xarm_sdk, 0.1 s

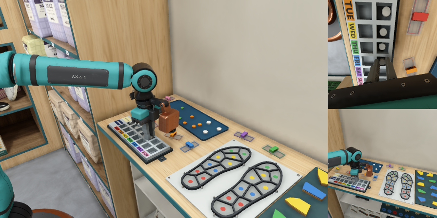R 619 -170 32, 0 0 -100, 93 36 0, 16. Camera 327 -867 523, 41 79 -46, 87 -49 -7
arm.set_servo_cartesian([619.4, -169.6, 31.7, -179.9, 0.1, 111.2])
arm.set_gripper_position(125)

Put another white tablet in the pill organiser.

arm.set_servo_cartesian([619.4, -169.3, 32.2, -180.0, 0.1, 111.2])
arm.set_gripper_position(210)
